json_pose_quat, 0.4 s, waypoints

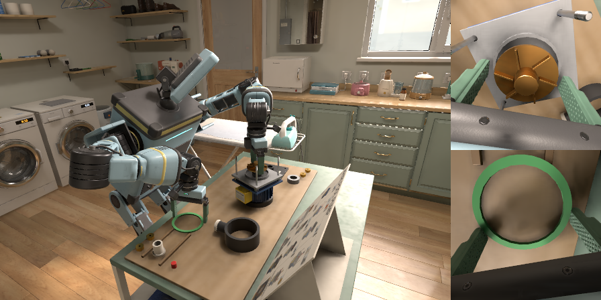R 371 -218 25, -2 -7 -100, -96 -28 4, 106. L 528 15 162, 0 1 -100, 65 -76 -1, 90. Base. Camera 931 -845 633, -49 78 -39, 86 52 -5
{"right": {"position": [0.371, -0.218, 0.025], "rotation": [0.034, 0.799, -0.601, 0.010], "gripper": 0.106}, "left": {"position": [0.528, 0.015, 0.162], "rotation": [0.005, -0.938, -0.347, -0.002], "gripper": 0.090}, "base": [0.000, 0.000, 0.000]}

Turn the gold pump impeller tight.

{"right": {"rotation": [0.031, 0.799, -0.600, 0.007], "gripper": 0.098}, "left": {"position": [0.528, 0.016, 0.158], "rotation": [0.003, -0.672, -0.740, -0.003], "gripper": 0.069}}
